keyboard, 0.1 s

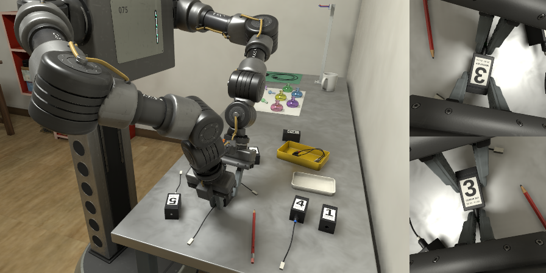R 32 492 638, 17 94 30, 88 0 -48, 9. L 63 489 695, -17 94 -30, -88 0 48, 35. Base. Camera 512, 0 43 90, 100 0 0

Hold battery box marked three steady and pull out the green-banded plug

R> x9 L> x33
